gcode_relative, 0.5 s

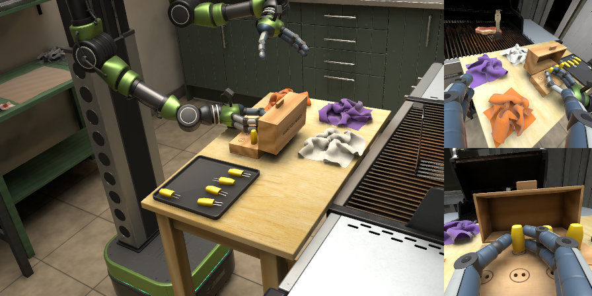R 598 -85 59, 100 0 0, 0 -100 2, 15, tips 0 -16 145, 12 15 146, -12 16 146. L 546 141 177, 67 -55 -50, -58 -81 12, 126, tips 0 75 145, 12 -74 147, -12 -74 147. Base. Camera 1203 -1117 687, -52 69 -51, 83 54 -11

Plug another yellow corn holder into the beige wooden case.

T1 G91 G1 X0.0 Y0.0 Z0.0 A0.0 B0.0 C0.0 S20.8
T1 M100 (thumb) 0.0 -9.6 2.4
T1 M100 (index) 0.0 8.2 1.8
T1 M100 (middle) 0.0 10.7 2.7
